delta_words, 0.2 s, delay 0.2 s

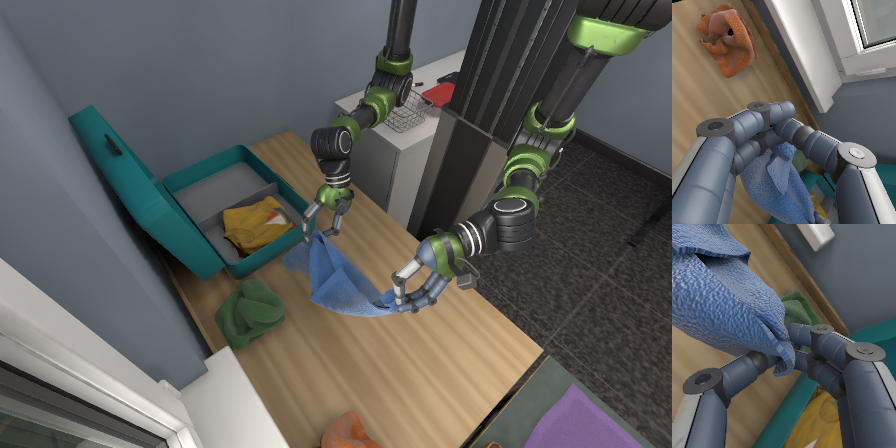R -34 688 525, -45 69 -56, -85 -53 3, 0, tips 0 -6 141, 12 10 145, -12 6 143. L 136 570 293, -55 72 -43, -81 -58 7, 0, tips 0 0 140, 12 0 143, -12 -2 144. Base. Camera 942, 3 77 64, 100 -3 0

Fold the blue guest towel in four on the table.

R left 12 up 61 away 9 tipaway 4 cw 2 tipleft 10t500521487i500478489m500483491 L right 27 down 25 near 34 tipaway 2 ccw 2t500481488i500517490m500519489 B500500500
